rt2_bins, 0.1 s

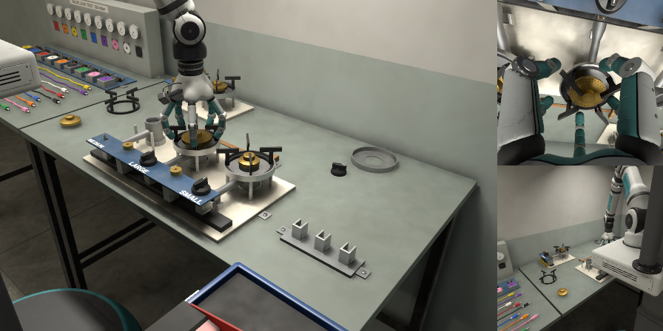R 435 -270 111, 0 0 -100, 71 70 0, 101, tips 0 -59 147, 55 -18 146, 35 47 146, -35 47 146, -55 -18 147. Base. Camera -214 -1007 589, 65 56 -51, 65 -76 0

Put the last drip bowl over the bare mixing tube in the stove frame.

0 128 128 132 128 128 128 91 128 128 128 128 128 128 128 128 128 128 128 128 128 128 128 128 128 128
